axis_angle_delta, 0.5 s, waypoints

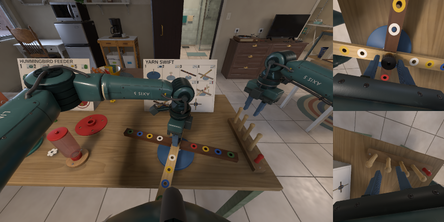R 549 -348 1009, 1 1 -100, -86 -51 -1, 36. L 422 -25 963, -1 1 -100, 96 -29 -1, 44. Base. Camera 114 3 1354, 77 3 -64, 4 -100 0

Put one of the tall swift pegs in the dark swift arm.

right position: 0.0 0.0 0.0
left position: 0.0 0.0 0.0; rotation: 0.00 -0.01 1.00 59.8; gripper: 4.4
base: 0.0 0.0 0.0
